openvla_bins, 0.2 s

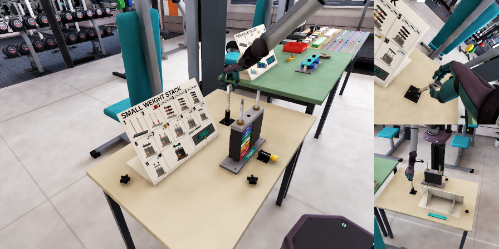R 205 -179 1039, 1 81 58, -77 -36 52, 26, tips 15 26 125, 24 67 125, 6 67 126, -10 40 66, -22 39 59. Base. Camera 640, -5 -83 -56

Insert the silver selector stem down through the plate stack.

128 128 128 128 128 128 44 128 133 128 128 125 128 128 123 128 128 128 128 128 128 128 128 128 128
